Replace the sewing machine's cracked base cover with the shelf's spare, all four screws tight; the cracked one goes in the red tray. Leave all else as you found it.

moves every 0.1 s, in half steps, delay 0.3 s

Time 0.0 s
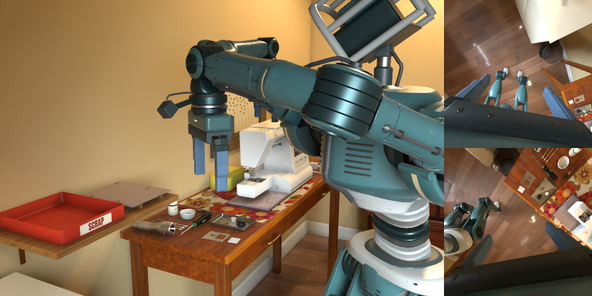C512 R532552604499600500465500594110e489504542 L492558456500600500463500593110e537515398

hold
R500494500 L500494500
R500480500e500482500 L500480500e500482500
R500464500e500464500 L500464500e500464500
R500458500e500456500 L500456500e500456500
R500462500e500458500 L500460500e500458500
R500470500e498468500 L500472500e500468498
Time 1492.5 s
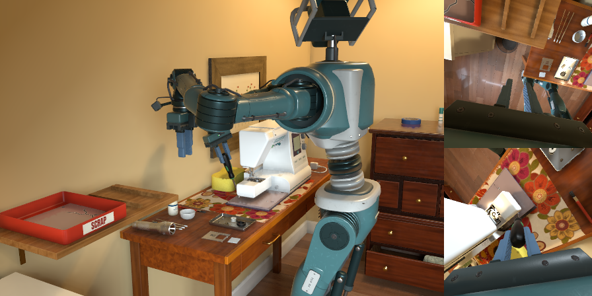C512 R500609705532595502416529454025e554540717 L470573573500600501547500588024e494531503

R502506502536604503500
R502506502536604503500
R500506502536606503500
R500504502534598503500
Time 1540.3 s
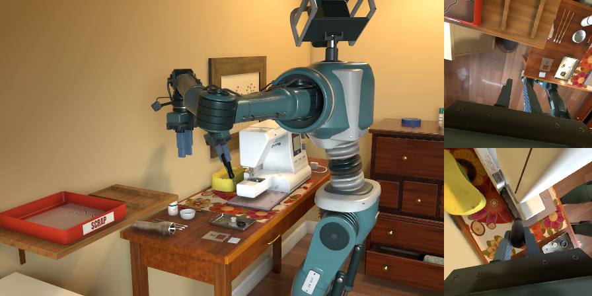C512 R500609706532595502581474448025e555543717 L470573573500600501547500588024e494531503

R498500500464396497500
R498500498466396497500
R498500498466396497500
R498500498464396497500
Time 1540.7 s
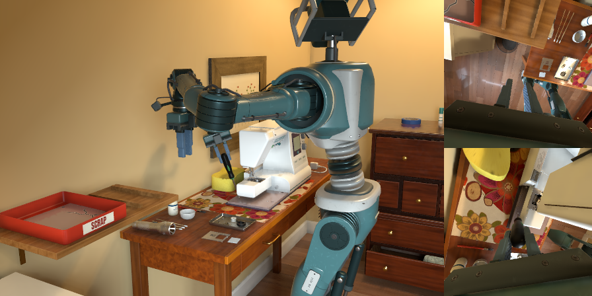C512 R499609706531595502591469527025e554543716 L470573573500600501547500588024e494531503

R500500498464396497500
R500500498468402497500
R502504500480440498500
R502506500492478499500
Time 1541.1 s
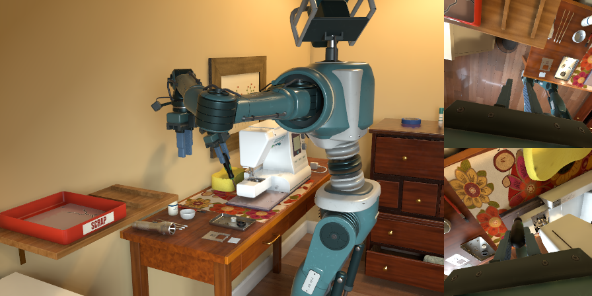C512 R499609706531595502542484589025e554543716 L470573573500600501547500588024e494531503

R502506500
hold
hold
R502504502516544501500
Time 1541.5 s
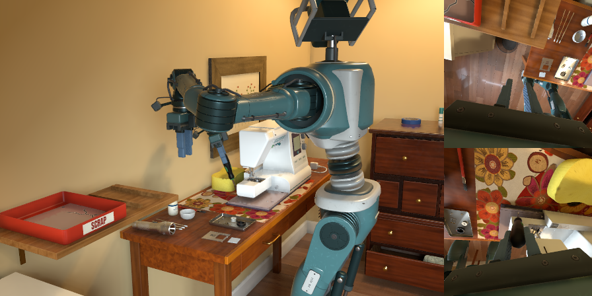C512 R499610706532595502506496600025e554544716 L470573573500600501547500588024e494531503

R502506502530588503500
R502506504536604503500
R502506504536606503500
R502504502536606503500e500494502
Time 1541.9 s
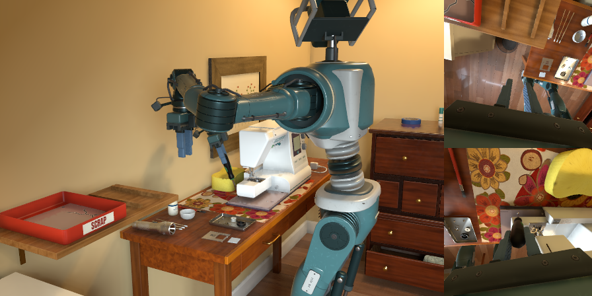C512 R499610706532595503536485592025e554544716 L470573573500600501547500588024e494531503

R504504502536606503500
R504504502536606503500
R504504502536606503500
R504504502536606503500
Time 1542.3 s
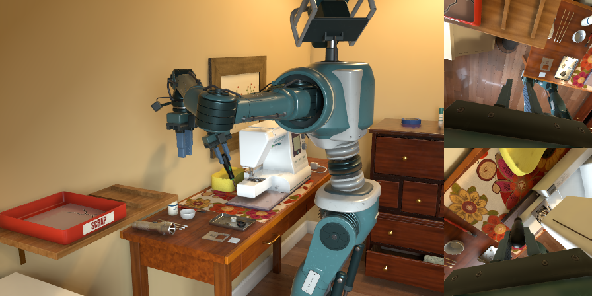C512 R499610706532595502589469533025e554543716 L470573573500600501547500588024e494531503

R504504500536606503500
R504506500536606503500
R504506500536606503500
R502504500536606503500
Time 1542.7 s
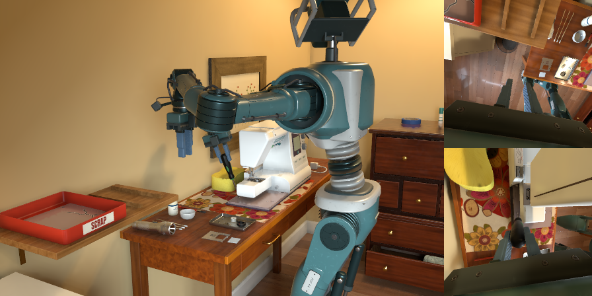C512 R500610706531595502584473453025e555543717 L470573573500600501547500588024e494531503

R502504500536606503500
R502506500536606503500
R502506500536606503500
R502506500536606503500
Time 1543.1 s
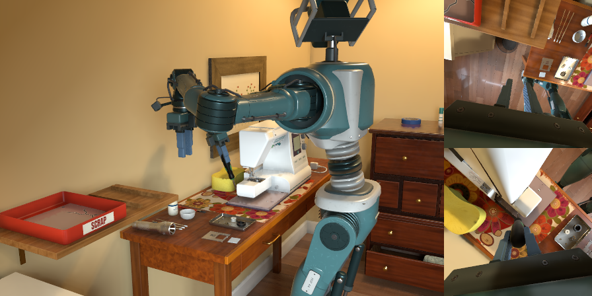C512 R500610706532595503524495403025e555543717 L470573573500600501547500588024e494531503

R502506500536606503500
R502506500536606503500
R502506500536606503500
R502506500536606503500
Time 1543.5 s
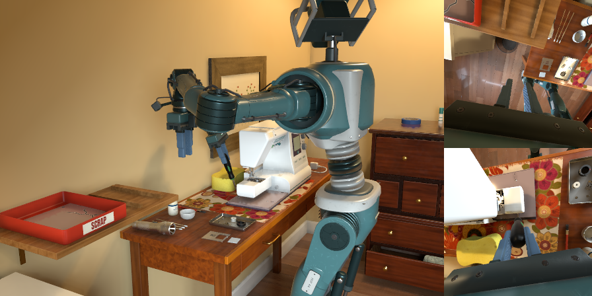C512 R500610705532595503449519416025e555543717 L470573573500600501547500588024e494531503

R502506502536606503500
R500506502534606503500e498494500
R500506502534606503500
R500506500536604503500
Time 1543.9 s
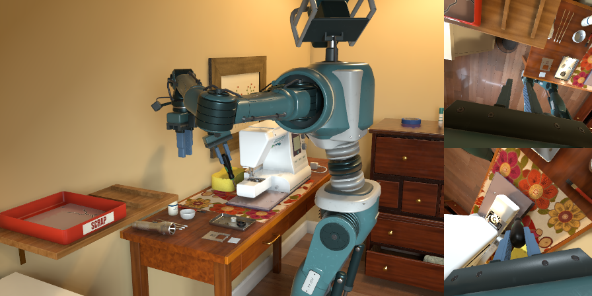C512 R500610705531595503406531484025e555543717 L470573573500600501547500588024e494531503

R500506500536604503500
R500506502536606503500
R502506504532600503500
R502502502520562502500
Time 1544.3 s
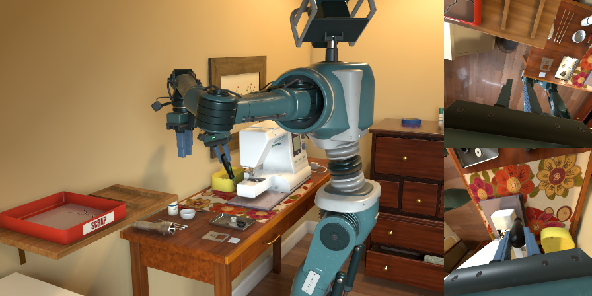C512 R499610705531595503419525553025e554542716 L470573573500600501547500588024e494531503

R502498502506516499500
R502498500488462497500
R502498500472418497500
R502498500466400497500
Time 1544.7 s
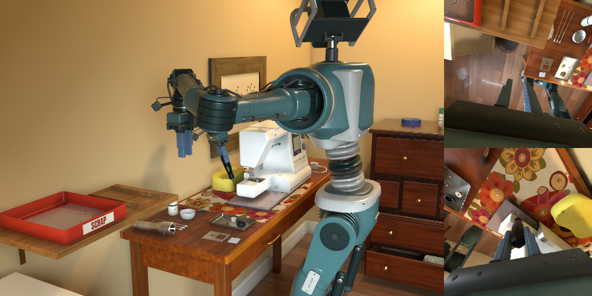C512 R499610706531595502460511591025e554542717 L470573573500600501547500588024e494531503

R502498500466396497500
R502498500466396497500
R502498500465396495500
R500500500466396497500
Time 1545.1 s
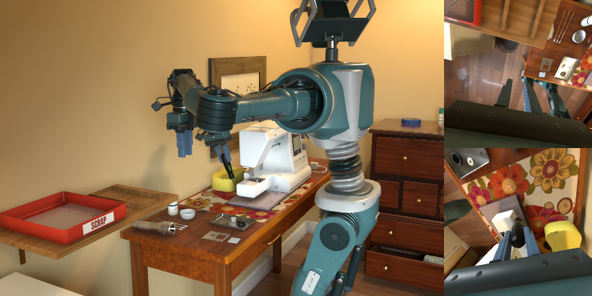C512 R500610706531595502413528540025e555542717 L470573573500600501547500588024e494531503

R500500500466396497500
R500498500464396497500
R500498500464396499500
R500500502464396499500
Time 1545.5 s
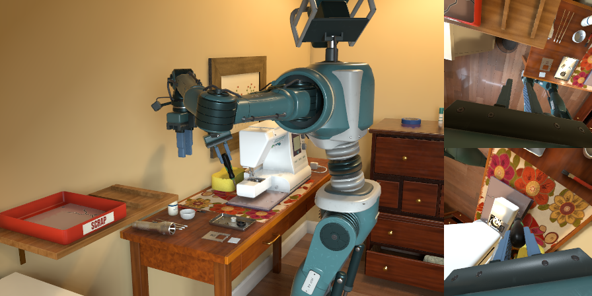C512 R500609706532595503410531470025e555543717 L470573573500600501547500588024e494531503

R500500502464396497500
R500500500466396497500
R500500500466396497500
R500500502466396497500
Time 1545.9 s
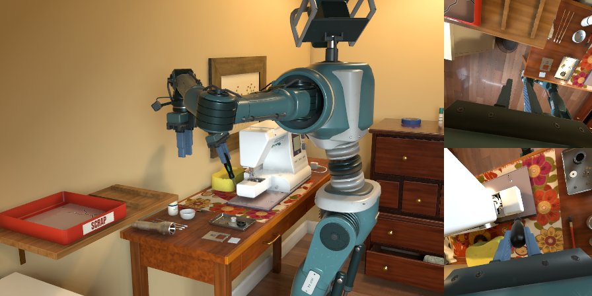C512 R500609706531595502470512405025e555543717 L470573573500600501547500588024e494531503

R500498502464396497500
R500500502464396497500
R498500502464396497500
R498500500466396497500
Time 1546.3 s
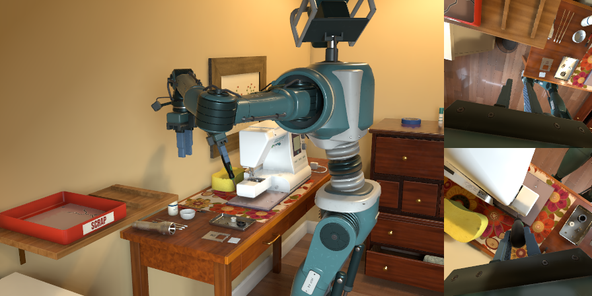C512 R500609706531595503537490408025e555543717 L470573573500600501547500588024e494531503

R498500500466396497500
R498500500466396497500
R498500500464396497500
R498500498464396497500
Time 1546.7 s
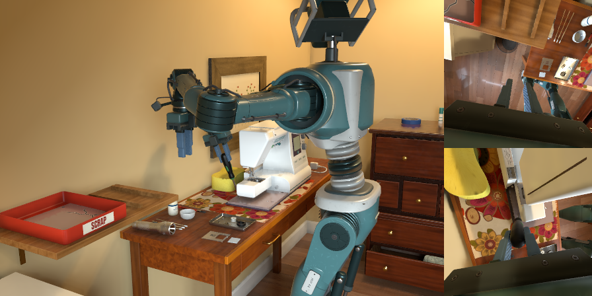C512 R500609706531595503590471466025e555543717 L470573573500600501547500588024e494531503

R498500498464396497500
R498500498466396497500
R498500498466396497500
R500500498466396497500
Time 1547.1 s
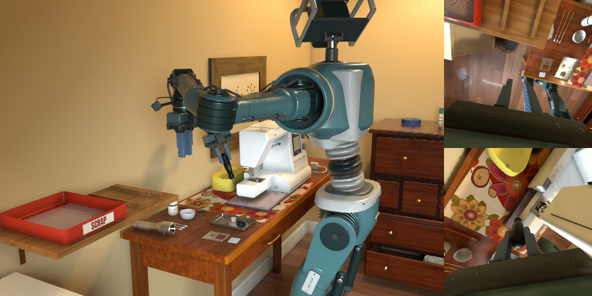C512 R499609706531595502584471546025e555543717 L470573573500600501547500588024e494531503

R500500498468404497500
R500504500478440498500
R502506500492478499500
R502504500
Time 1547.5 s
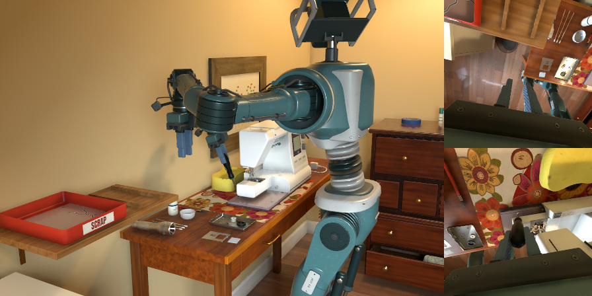C512 R499610706532595503516492598025e554544716 L470573573500600501547500588024e494531503

hold
R502504502500500500500
hold
R502504500502508500500
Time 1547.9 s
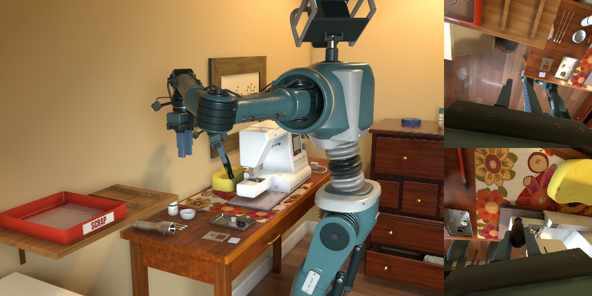C512 R499610706532595502506495600025e554544716 L470573573500600501547500588024e494531503

R502506502516544501500
R502506502528584501500
R502506502534602503500
R502504502536606503500
R502504502536606503500e502496502
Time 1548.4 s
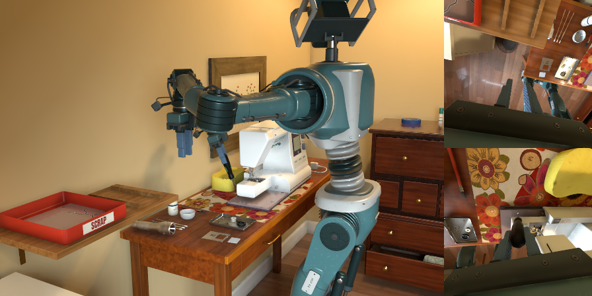C512 R499610706532595502537485592025e554544716 L470573573500600501547500588024e494531503

R504504502536606503500
R504504502536606503500
R504504502536606503500
R504504502536606503500
